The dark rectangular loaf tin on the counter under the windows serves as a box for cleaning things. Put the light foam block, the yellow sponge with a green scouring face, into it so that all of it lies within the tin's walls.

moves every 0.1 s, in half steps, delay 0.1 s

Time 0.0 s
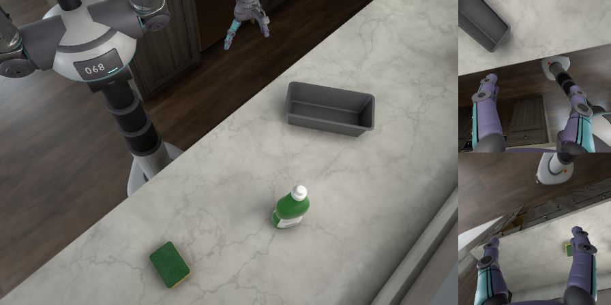C562 R373616322500600500589500545083t500450596i508549597m492549597e378580378 L506622387500600500411500455083t500550596i508451597m492451597e453584403

hold
R500504500 L500504500
R500516500e500516500 L500516500e500516500
R500530500e500534500 L500530500e500534500
R500544500e500542500 L500544500e500542500
R500550500e500542502 L500550500e498542498
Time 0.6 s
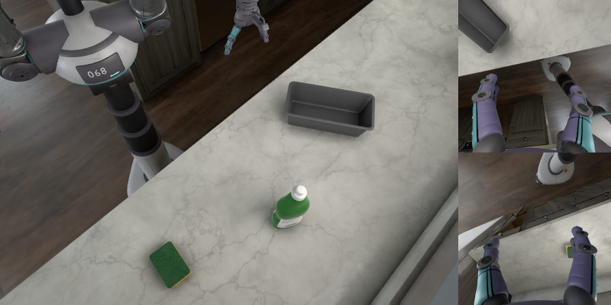C562 R373621322500600500589500545083t500450596i508549597m492549597e378583377 L506627387500600500411500455083t500550596i508451597m492451597e453588403

R500548502e500540502 L498548502e498542498
R500540502e500540502 L498540502e498540500
R498538500e500540500 L500538500e500540500
R498538500e500540500 L500538500e502540500
R500540500e500540500 L500540500e500540500
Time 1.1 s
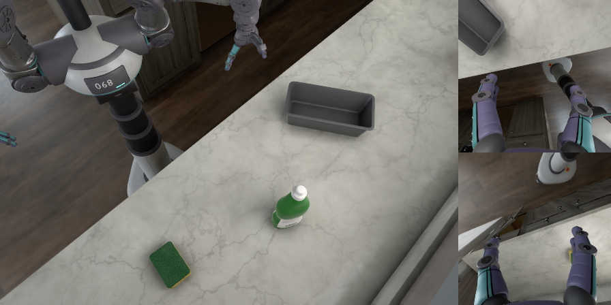C562 R373634322500600500589500545083t500450596i508549597m492549597e378594378 L506639387500600500411500455083t500550596i508451597m492451597e453599403

R500540500e500540500 L500538500e500540500
R500534500e500540500 L500534500e500540502
R500524500e498538498 L500524500e502536504
Re498522500 Le502520502
hold
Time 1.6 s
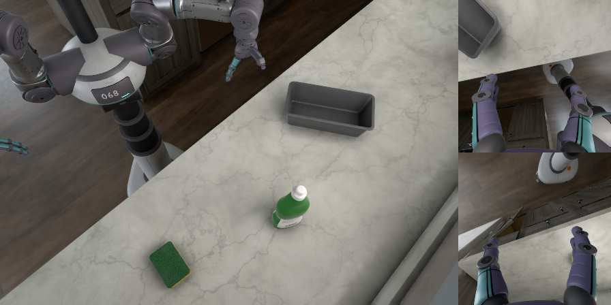C562 R373643322500600500589500545083t500450596i508549597m492549597e378605378 L506648387500600500411500455083t500550596i508451597m492451597e453610403

hold
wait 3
Lt500505498i500495498m500495498
Lt500513493i500487493m500487493
Lt500519487i500480487m500480487
Lt500518485i500481485m500481485
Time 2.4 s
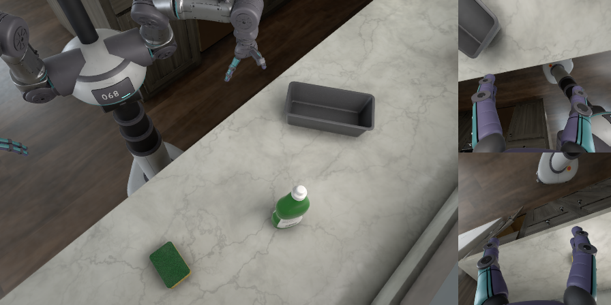C562 R373643322500600500589500545083t500450596i508549597m492549597e378606377 L506648387500600500411500455083t500555594i508446595m492446595e453611403

Lt500513488i500487488m500487488
hold
hold
hold
L496504494498500500500t500498502i500499499m500499499
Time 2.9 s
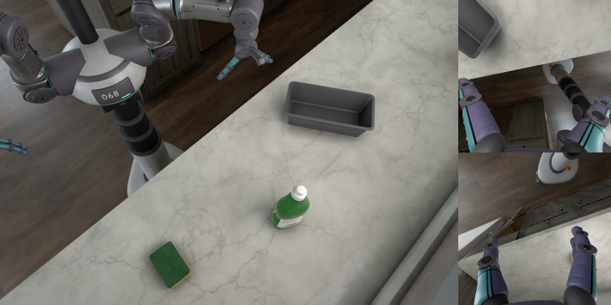C562 R373643322500600500589500545083t500450596i508549597m492549597e378606377 L506648387500600500411500455083t500573579i508430583m492430583e453611403

L491506483t500495505i500503502m500503502
L481510467494502499500t500492508i500506505m500506505
L472516452488502497500t500490508i500509506m500509506
L461520437484504495500t500491507i500506503m500506503
L453522424480506496500i500503501m500503501
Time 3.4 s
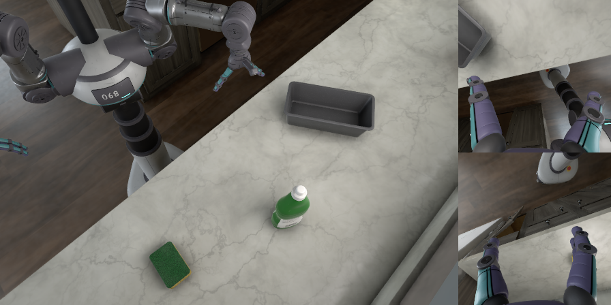C562 R373643322500600500589500545083t500450596i508549597m492549597e378606377 L501651379501600493410498456083t500564587i508438590m492438590e449611401

L451522418475506494500t500494504i500489490m500489490e464500497
L449522416471506494500t500498502e471490512
L447520416469508493500t500498501i500491493m500491493e480486520
L447520416467508491500t500500499i500509506m500509506e486488521
L447520416465508491500t500497502i500500499m500500499e489494513
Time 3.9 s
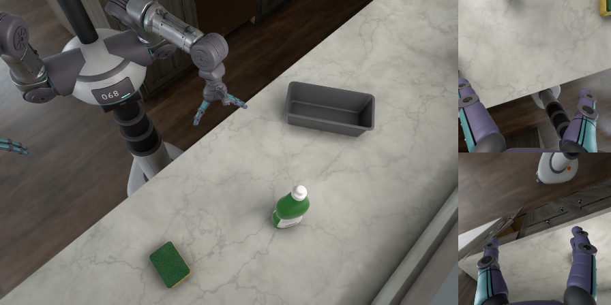C562 R373643322500600500589500545083t500450596i508549597m492549597e378606377 L487657355506595469407494463083t500558591i508429582m492429582e441610402

L447520418465508491500i500502502m500502502e486502499
L449520418467508489500t500498502i500501501m500501501
L451522418467506489500i500507505m500507505
L451524418467506489500i500510507m500510507
L451524418467506489500i500509506m500509506
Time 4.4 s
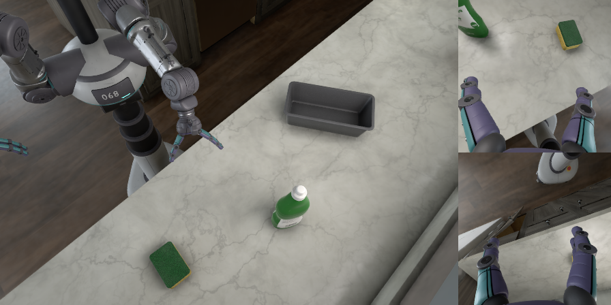C562 R373643322500600500589500545083t500450596i508549597m492549597e378606377 L473663332511579440404493472083t500556593i508436588m492436588e437611401

L451526416467506487500t500496502i500501500m500501500
L451528414467506487500t500489504i500504502m500504502
L453532414471506488500t500500499i500503502m500503502
L457536415473504490500
L463538417475502490500
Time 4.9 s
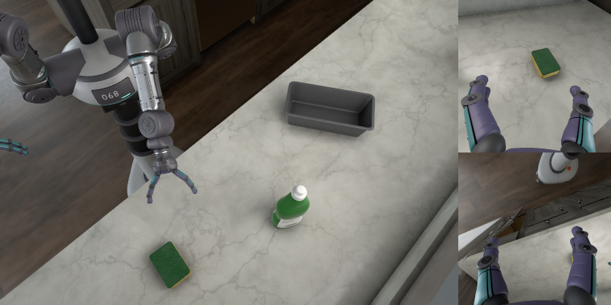C562 R373643322500600500589500545083t500450596i508549597m492549597e378606377 L459671309515557419402496480083t500551595i508443592m492443592e445617393

L469540422477500492500
L477544436483502493500
L486540451490502495500t500501500
L496530470
L499520484
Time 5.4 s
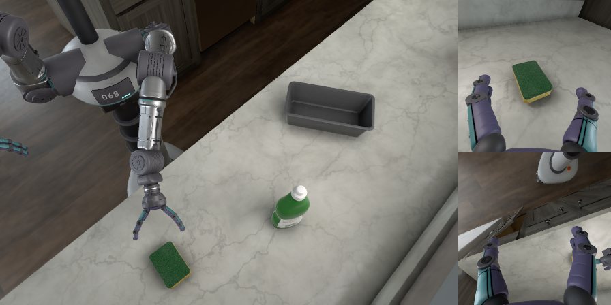C562 R373643322500600500589500545083t500450596i508549597m492549597e378606377 L453682291517543411402499481083t500556592i508445593m492445593e451637379

hold
L500502498
hold
hold
L500508496
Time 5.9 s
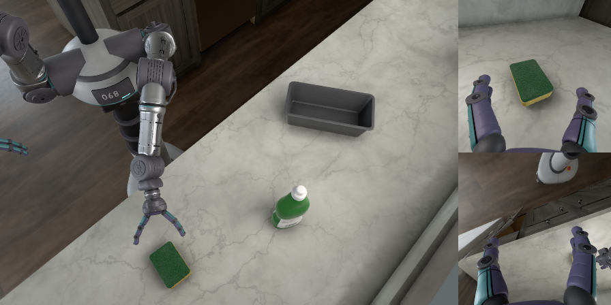C562 R373643322500600500589500545083t500450596i508549597m492549597e378606377 L453684290517543411402499481083t500556592i508445593m492445593e450641377

L501520490
L504536480e507550487
L508548471e507576483
L510548473500502500500e497578486
L504538478498502500500e487572491
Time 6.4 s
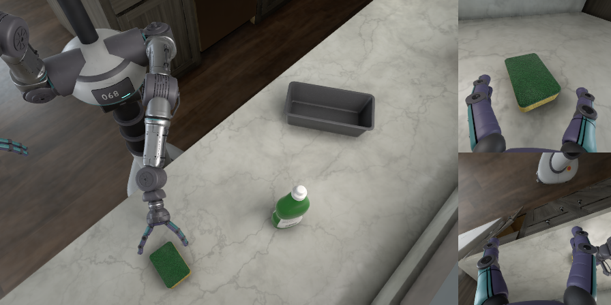C562 R373643322500600500589500545083t500450596i508549597m492549597e378606377 L454693285516543411402499481083t500556592i508445593m492445593e451651375

L501522484
L501512492
hold
L500502500
hold
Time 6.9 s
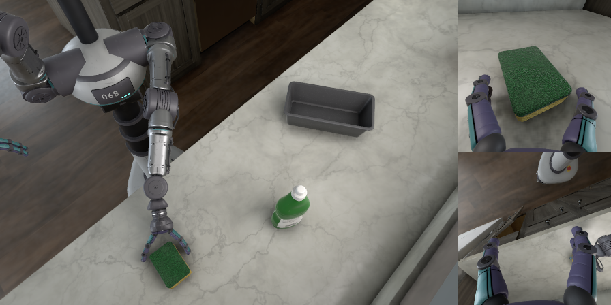C562 R373643322500600500589500545083t500450596i508549597m492549597e378606377 L455697282516543411402499482083t500556592i508445593m492445593e449664373

hold
Lt500498501i500503502m500503502
Lt500495503i500507503m500507503
Lt500492504i500510503m500510503
Lt500490503i500512502m500512502
Lt500490502i500510501m500510501
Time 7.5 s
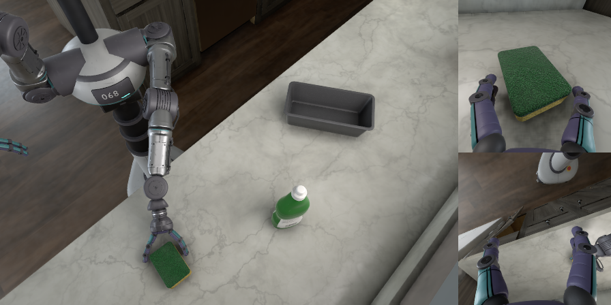C562 R373643322500600500589500545083t500450596i508549597m492549597e378606377 L455697282516543411402499482083t500551595i508452596m492452596e449664373

Lt500492500i500510500m500510500
Lt500495500i500510500m500510500
Lt500494500i500505500m500504500
Lt500491500i500505500m500505500
Lt500490500i500505500m500505500
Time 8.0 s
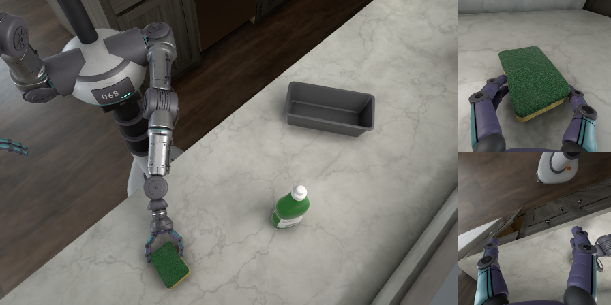C562 R373643322500600500589500545083t500450596i508549597m492549597e378606377 L455697282516543411402499482066t500541596i508463597m492464597e449664373

Lt500498501
Lt500497501i500507500m500507500
L500498500t500496501i500508500m500507500
L500494500m500507500
L500488502t500493500i500507500m500506500
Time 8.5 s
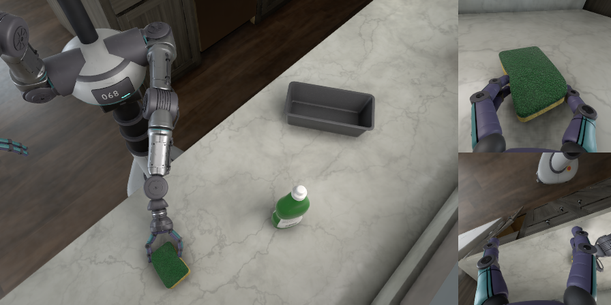C562 R373643322500600500589500545083t500450596i508549597m492549597e378606377 L455697282516543411402499482060t500539596i508467597m492468597e448664373

L502476504m500506500
L509462509t500493500i500506500m500506500
L522448524504498500500i500506500m500507500e537424513
L536438541506494501500t500494500i500507500
L549438558506492501500t500493500m500507500
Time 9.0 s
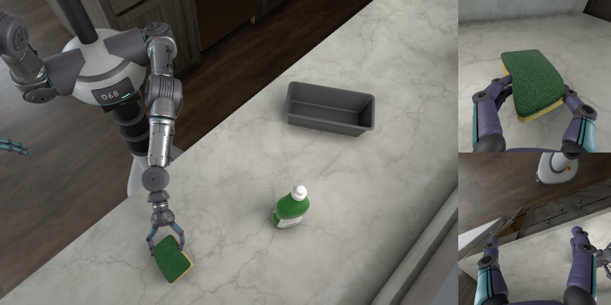C562 R373643322500600500589500545083t500450596i508549597m492549597e378606377 L458687285517544412402499481055t500536596i508470597m492470597e453653375

L560446569506490501500
L566458575508488501500t500495500
L570468574510488501500t500496500m500505499
L573474576510488501500t500497500i500504500m500504500
L573476576510486501500i500503500
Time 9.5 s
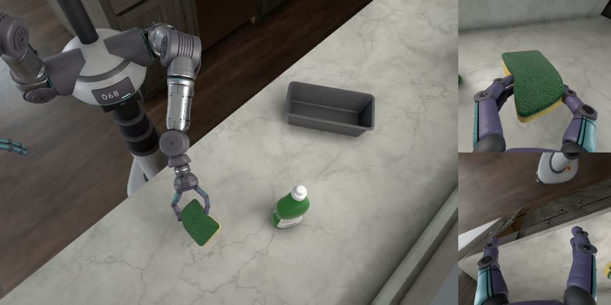C562 R373643322500600500589500545083t500450596i508549597m492549597e378606377 L476675304525550417404500471053t500536596i508472597m492472597e467630388

L575480576510484501500
L576482574510482499500m500503500
L576484574510482499500
L576486574510482499500t500497501
L578488574510480499500
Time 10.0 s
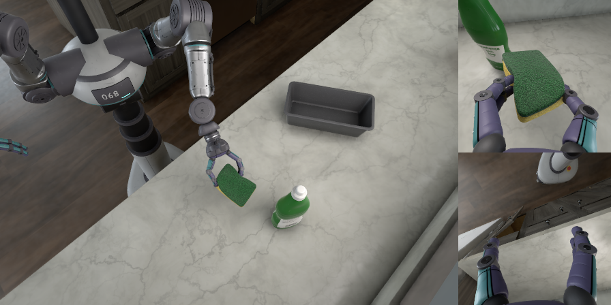C562 R373643322500600500589500545083t500450596i508549597m492549597e378606377 L497670325538557427410503456054t500536596i508471597m492471597e474620403

L578488572510480497500
L578490572508482497500t500496500i500503500
L580490572508480497500
L582492571508480495500
L580494570506482496500
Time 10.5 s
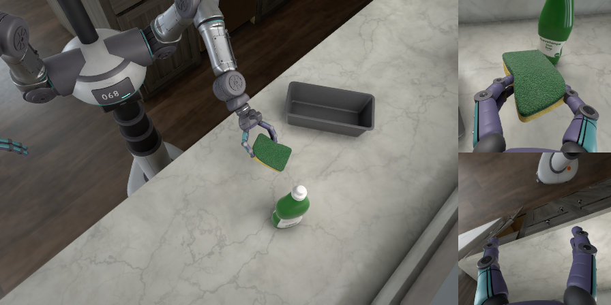C562 R373643322500600500589500545083t500450596i508549597m492549597e378606377 L519667345551562440420509441056t500538596i508471597m492471597e477616415

L582494569506482496500
L582494569506482496500
L582496567504482496500
L584498567503482494500
L586498567503484494500
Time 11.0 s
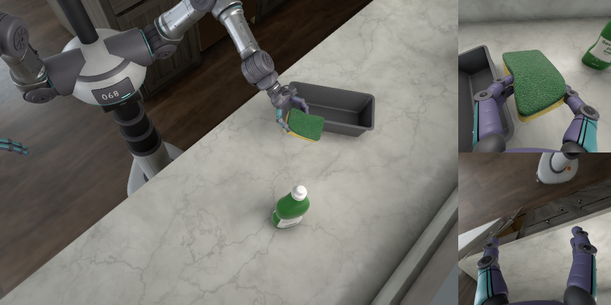C562 R373643322500600500589500545083t500450596i508549597m492549597e378606377 L542666364563562453431515429056t500538596i508471597m492471597e484619426

L586500565503486494500
L586504563504486496500
L583506559502488496500
L575510552502492496500
L560512541502494496500
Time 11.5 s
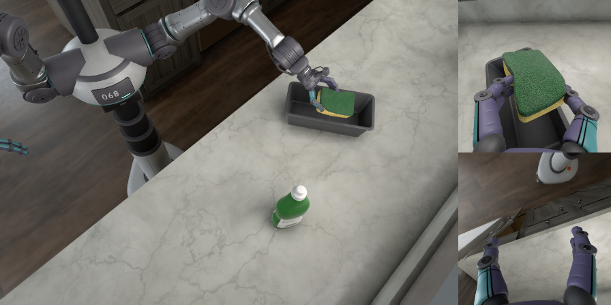C562 R373643322500600500589500545083t500450596i508549597m492549597e378606377 L566667381571560462442520421056t500538596i508471597m492471597e493630433

L538514527
L519514512
L508510505
hold
hold
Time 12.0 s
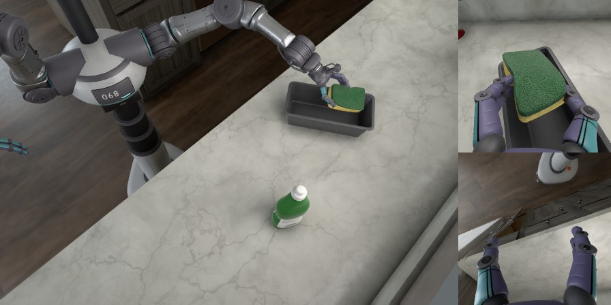C562 R373643322500600500589500545083t500450596i508549597m492549597e378606377 L573671386572559464443521420056t500538596i508471597m492471597e497638434

L498498498
L498500498
L498508500
L498518500498500502500
L498534498494502502500
L498548498494504504500
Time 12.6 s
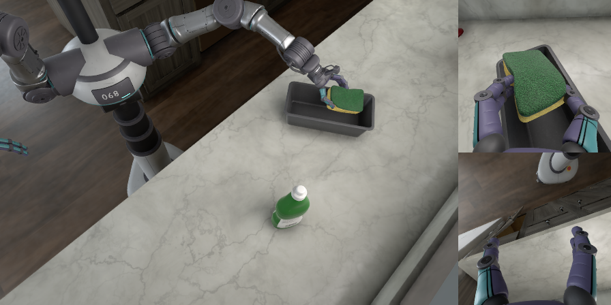C562 R373643322500600500589500545083t500450596i508549597m492549597e378606377 L573673386572559464443520420056t500538596i508471597m492471597e498638434

L498556500494504504500
L498556500494502502500
L498550502
L500540500
L500530500
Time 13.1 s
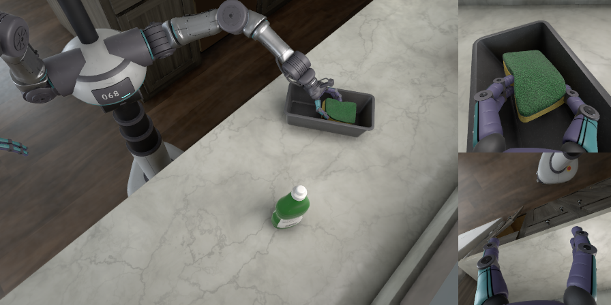C562 R373643322500600500589500545083t500450596i508549597m492549597e378606377 L572687386569559459441515421056t500538596i508471597m492471597e499643433

L500522500
L500514500e501504492
L500508500e499500494
Le500500496
hold
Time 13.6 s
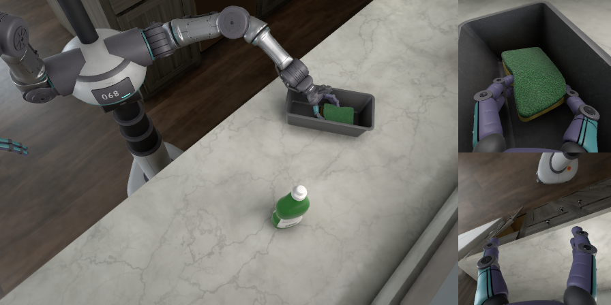C562 R373643322500600500589500545083t500450596i508549597m492549597e378606377 L573692386569559459441515421056t500538596i508471597m492471597e500645431

hold
hold
Li500503500
Lt500498501i500499500m500499500
Lt500503501i500491500m500491500
Lt500506501i500486500m500486500
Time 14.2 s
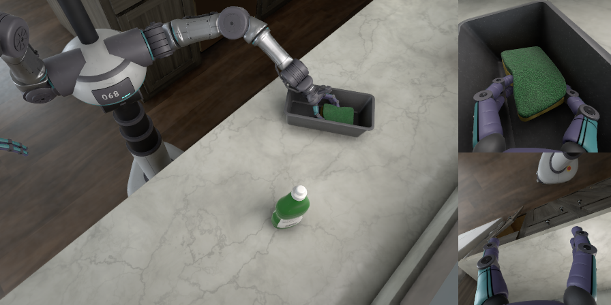C562 R373643322500600500589500545083t500450596i508549597m492549597e378606377 L573693386569559459441515421058t500539596i508469597m492469597e500645431

Lt500505500i500488499m500488499
Lt500504500i500491499m500492499
Lt500501499i500497499m500497499
Lm500499500
Li500501500
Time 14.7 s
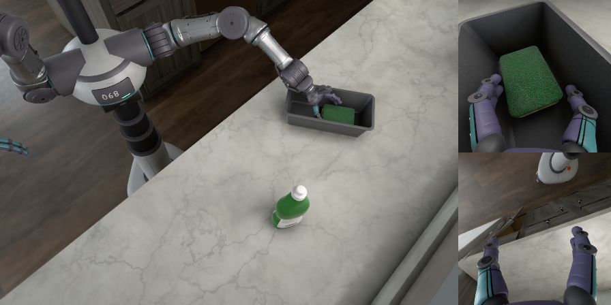C562 R373643322500600500589500545083t500450596i508549597m492549597e378606377 L573693386569560459441515421077t500544596i508455596m492456597e500645431

L500496500
L500490500
L498480500
L498472500
L500460502
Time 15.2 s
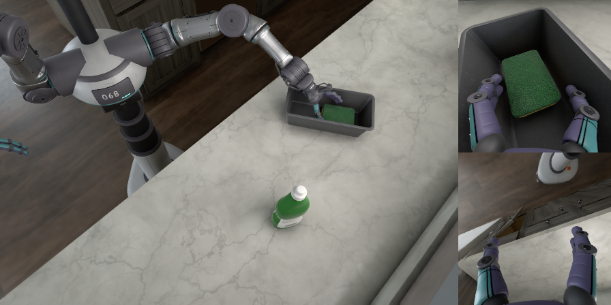C562 R373643322500600500589500545083t500450596i508549597m492549597e378606377 L572690386569559459441515421077t500544595i508456596m492456597e500644432

L500448502t500500501
L496434502
L490424503
L476422506e482460524
L465428511e476454530
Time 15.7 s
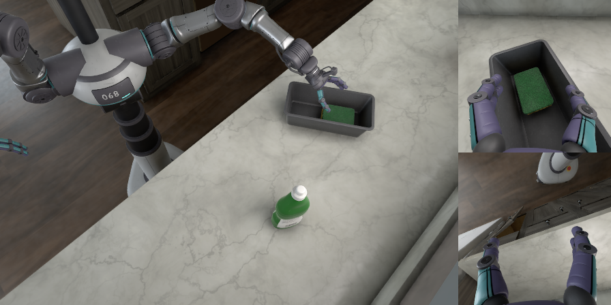C562 R373643322500600500589500545083t500450596i508549597m492549597e378606377 L571673386569559459441515421077t500544596i508456596m492456597e498640437

L459440515e475458534
L459454515500502502500e472460530
L467472509e470454506
L478482506500500500500e469450485
L490490505e479468484
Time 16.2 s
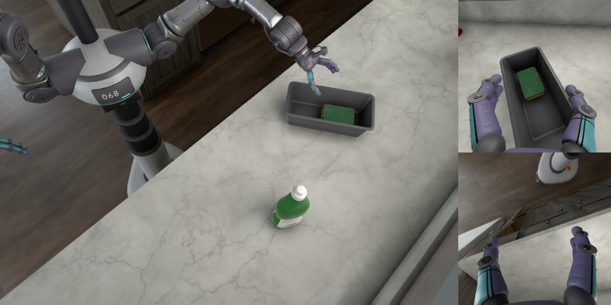C562 R373643322500600500589500545083t500450596i508549597m492549597e378606377 L561660390569560459440515421077t500544596i508456596m492456597e491627443

L498496504
hold
hold
hold
hold
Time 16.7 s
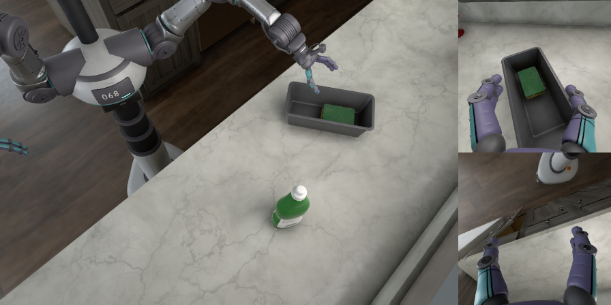C562 R373643322500600500589500545083t500450596i508549597m492549597e378606377 L561659390569560459440515421077t500544596i508456596m492456597e488623441

hold
hold
hold
hold
hold
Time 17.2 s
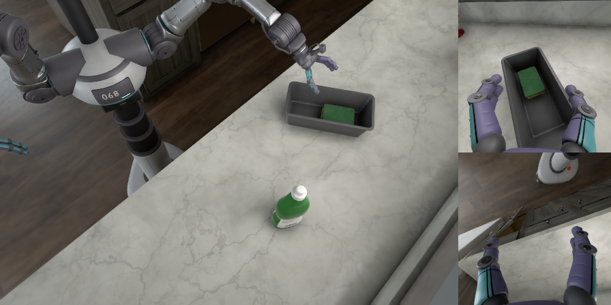C562 R373643322500600500589500545083t500450596i508549597m492549597e378606377 L561659390569560459440515421077t500544596i508456596m492456597e488623441

done
